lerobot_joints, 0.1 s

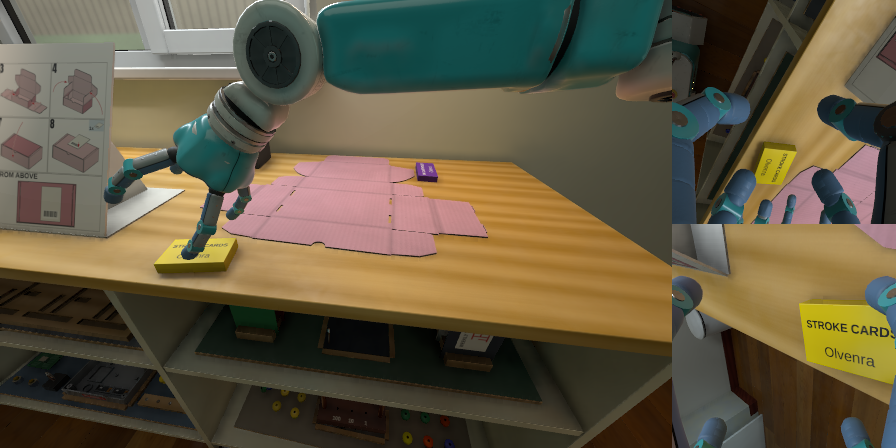R joints 79 12 -74 80 74 -42 -132, 445 189 83, 11 70 -71, -79 -38 -49, 116, tips 0 -65 123, 65 0 123, 0 65 123, -65 0 123. L joints 78 106 -74 133 98 -67 -70, 363 379 174, 20 -9 -98, 42 91 1, 55, tips 0 34 123, 35 0 123, 0 -34 123, -34 0 123. Torso joints 350. Base. Head 0 31. Camera 168 0 223, 86 0 -52, 0 -100 0
{"right_j1.pos": 79.4, "right_j2.pos": 12.3, "right_j3.pos": -74.0, "right_j4.pos": 80.2, "right_j5.pos": 73.5, "right_j6.pos": -42.2, "right_j7.pos": -132.3, "right_grip.pos": 92, "right_thumb_x.pos": 0.0, "right_thumb_y.pos": -64.9, "right_thumb_z.pos": 123.4, "right_index_x.pos": 64.7, "right_index_y.pos": 0.0, "right_index_z.pos": 123.3, "right_middle_x.pos": 0.0, "right_middle_y.pos": 64.6, "right_middle_z.pos": 123.3, "right_ring_x.pos": -64.7, "right_ring_y.pos": 0.0, "right_ring_z.pos": 123.2, "left_j1.pos": 78.4, "left_j2.pos": 106.0, "left_j3.pos": -73.7, "left_j4.pos": 132.9, "left_j5.pos": 97.9, "left_j6.pos": -67.1, "left_j7.pos": -69.5, "left_grip.pos": 44, "left_thumb_x.pos": 0.0, "left_thumb_y.pos": 34.3, "left_thumb_z.pos": 122.9, "left_index_x.pos": 34.7, "left_index_y.pos": 0.0, "left_index_z.pos": 123.2, "left_middle_x.pos": 0.0, "left_middle_y.pos": -34.5, "left_middle_z.pos": 123.2, "left_ring_x.pos": -34.2, "left_ring_y.pos": 0.0, "left_ring_z.pos": 123.0, "t1.pos": 350.0, "forward.pos": 0.0, "left.pos": 0.0, "turn_left.pos": 0.0, "pan.pos": -0.1, "tilt.pos": 31.0}

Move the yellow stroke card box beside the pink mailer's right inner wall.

{"right_j1.pos": 78.2, "right_j2.pos": 8.2, "right_j3.pos": -75.0, "right_j4.pos": 74.6, "right_j5.pos": 73.0, "right_j6.pos": -40.1, "right_j7.pos": -134.4, "right_grip.pos": 84, "right_thumb_x.pos": 0.0, "right_thumb_y.pos": -59.2, "right_thumb_z.pos": 123.4, "right_index_x.pos": 59.9, "right_index_y.pos": 0.0, "right_index_z.pos": 123.3, "right_middle_x.pos": 0.0, "right_middle_y.pos": 60.7, "right_middle_z.pos": 123.3, "right_ring_x.pos": -59.9, "right_ring_y.pos": 0.0, "right_ring_z.pos": 123.2, "left_j1.pos": 78.5, "left_j2.pos": 105.9, "left_j3.pos": -73.7, "left_j4.pos": 133.0, "left_j5.pos": 97.9, "left_j6.pos": -67.1, "left_j7.pos": -69.4, "left_grip.pos": 45, "left_thumb_x.pos": 0.0, "left_thumb_y.pos": 35.2, "left_thumb_z.pos": 123.1, "left_index_x.pos": 35.3, "left_index_y.pos": 0.0, "left_index_z.pos": 123.2, "left_middle_x.pos": 0.0, "left_middle_y.pos": -34.8, "left_middle_z.pos": 123.3, "left_ring_x.pos": -33.8, "left_ring_y.pos": 0.0, "left_ring_z.pos": 123.2, "t1.pos": 349.9, "forward.pos": 0.0, "left.pos": 0.0, "turn_left.pos": 0.0, "pan.pos": 0.0, "tilt.pos": 31.0}
